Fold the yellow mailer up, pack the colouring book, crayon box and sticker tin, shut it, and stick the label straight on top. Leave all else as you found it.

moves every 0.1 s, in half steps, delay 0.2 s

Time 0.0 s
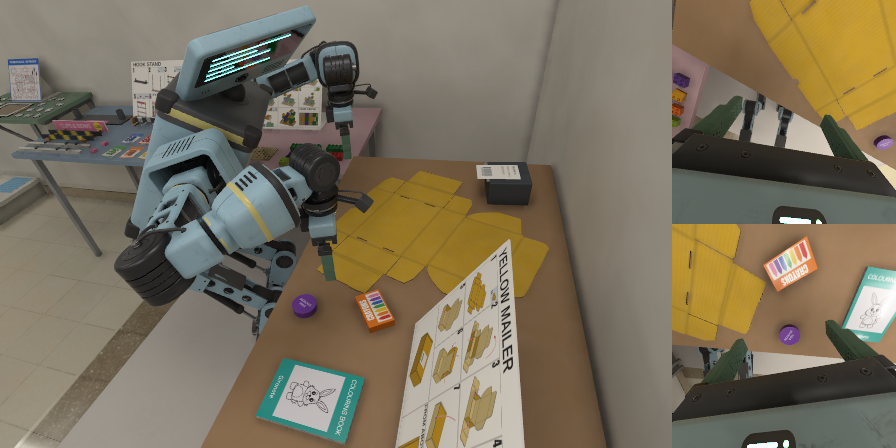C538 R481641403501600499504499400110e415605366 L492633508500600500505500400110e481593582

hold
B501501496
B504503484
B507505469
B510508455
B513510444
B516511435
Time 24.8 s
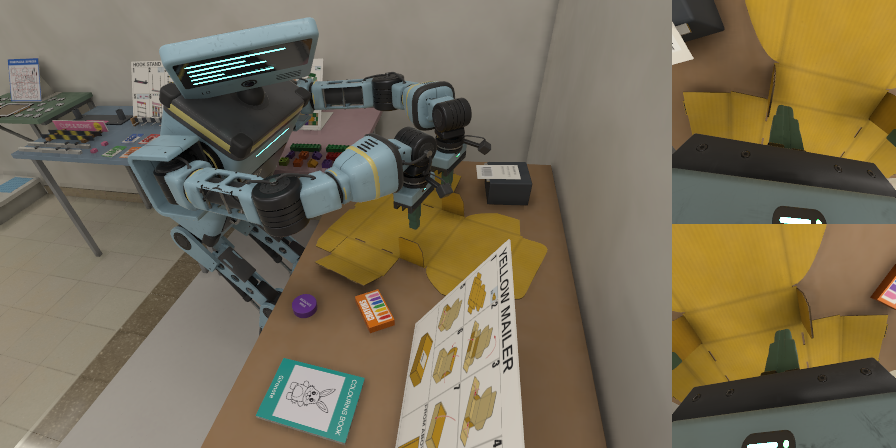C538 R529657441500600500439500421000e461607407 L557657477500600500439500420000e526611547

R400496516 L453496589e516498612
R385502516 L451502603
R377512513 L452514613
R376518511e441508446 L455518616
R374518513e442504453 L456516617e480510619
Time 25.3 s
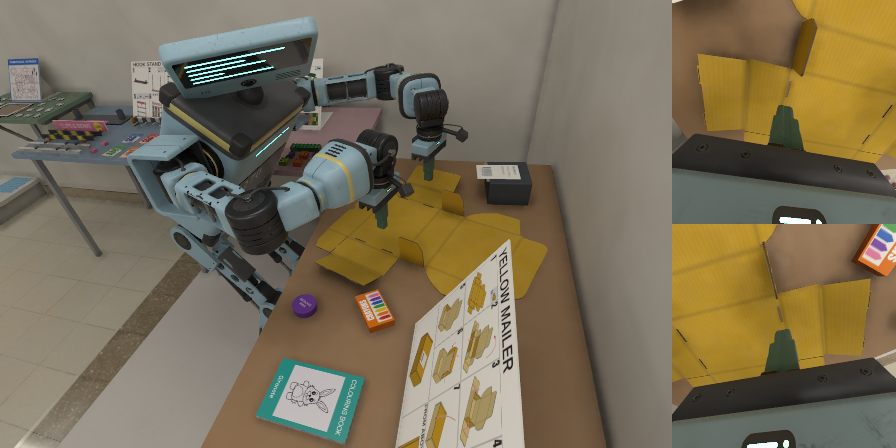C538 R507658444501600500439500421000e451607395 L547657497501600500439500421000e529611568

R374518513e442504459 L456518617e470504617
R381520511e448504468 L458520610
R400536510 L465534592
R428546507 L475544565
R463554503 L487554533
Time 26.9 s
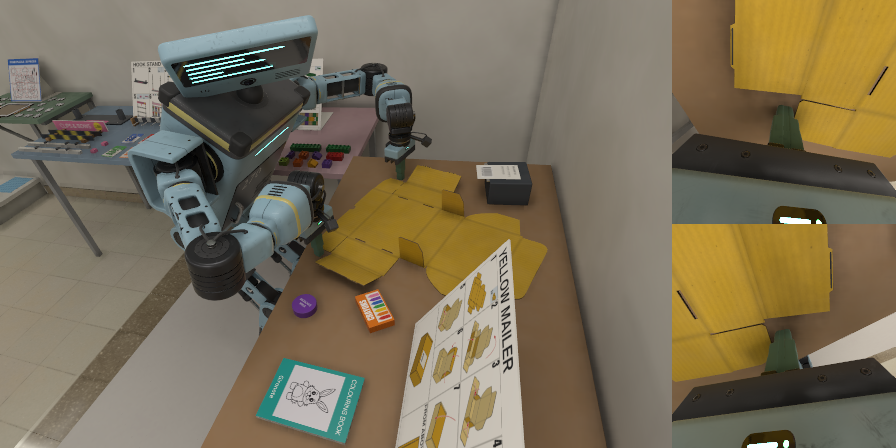C538 R467679448500600500439500421000e432619380 L533679533500600500439500421000e518621609

R507498510 L493500493
hold
L497498497
R501494501 L497494497
R501490501 L497490497
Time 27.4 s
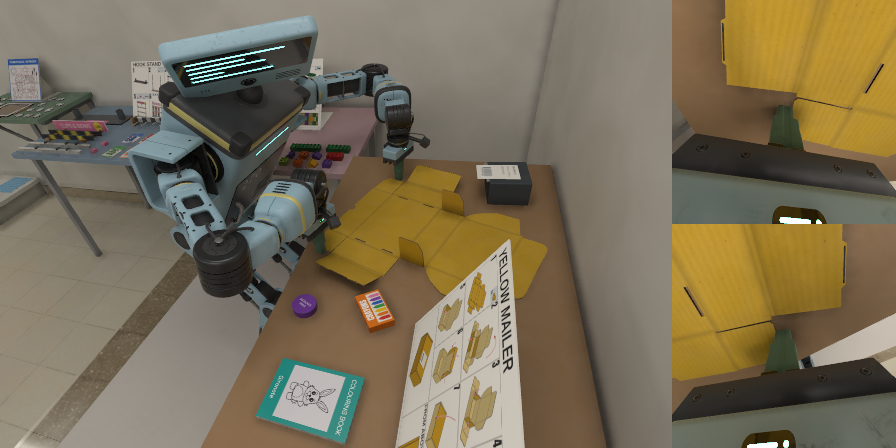C538 R468679450500600499439499421000e435620382 L531679532501600501440501420000e519622608

R501482504 L499484496
R503474506e504478499 L497476494
R507466507 L494468492e504484499
R510462513 L490462487
R516458518 L484458479
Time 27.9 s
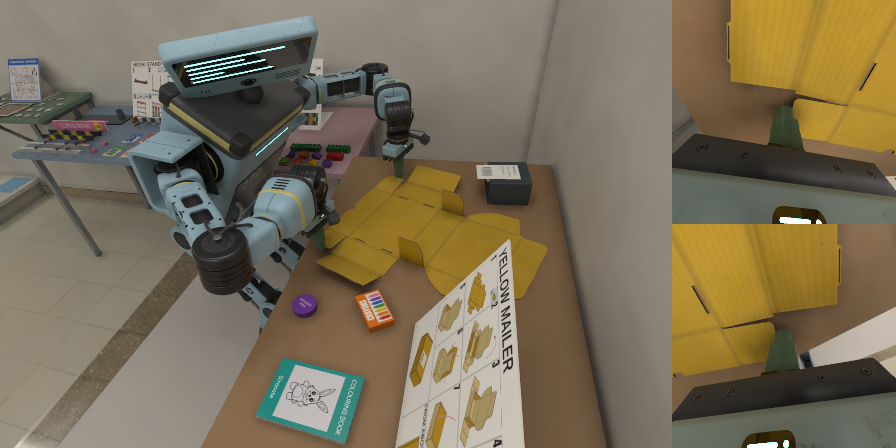C538 R468676450500600499439499421000e435617382 L531676532501600501440501420000e519621608

R520458525 L479460473
R525462534 L473464468
R524468533 L475470469
R506480508 L493482493
R486488480 L517490523
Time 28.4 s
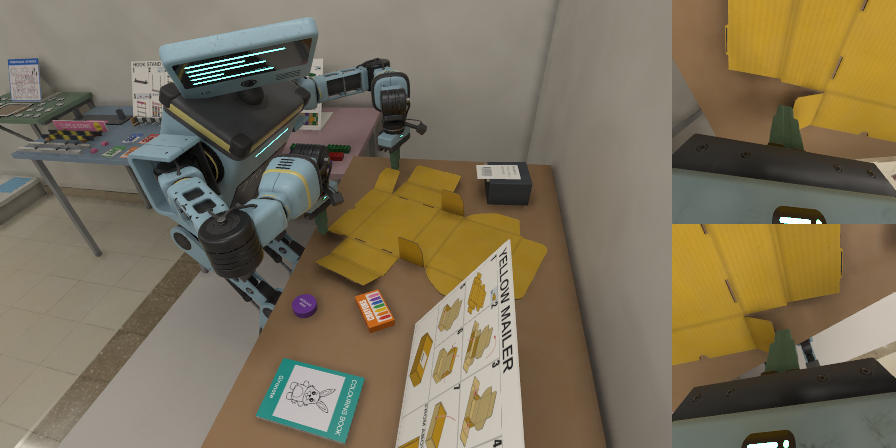C538 R473664456500600499439499421000e443610387 L527664526501600501440501420000e522615601

R487486482 L533498541
R503486506 L535508547
R531500540 L528520537
R550516564e567498552 L517526520
R545526559 L508518508
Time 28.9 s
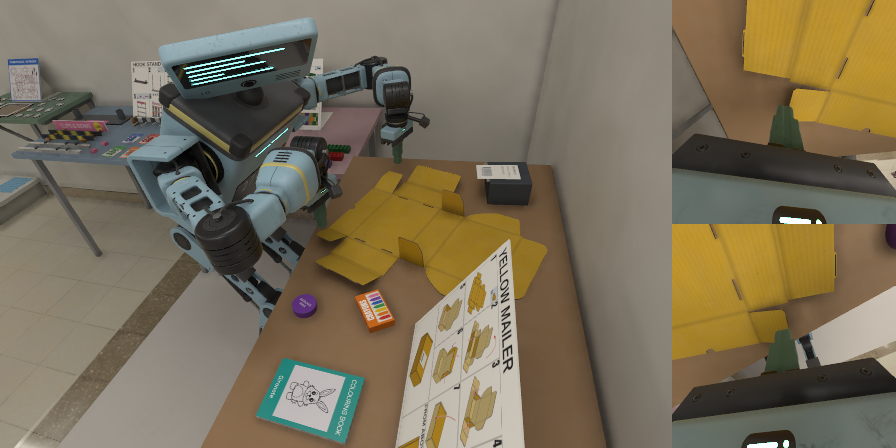C538 R472660455501600500439500421000e441609386 L532663533500600500439500420000e519616608

R535526547 L503506503
R528528540
R530532538
R531546540
R528558537
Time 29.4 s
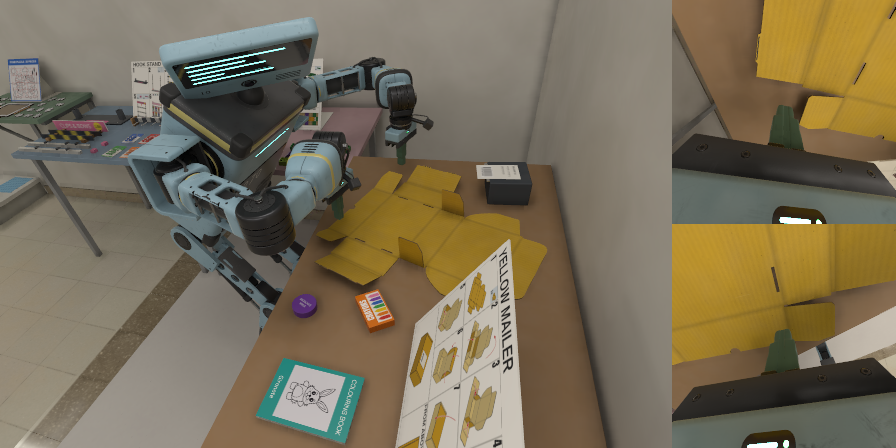C538 R483667469500600500439500421000e455611398 L534667535500600500439500420000e518617610

R517552523
R506534506
R500516500
hold
hold
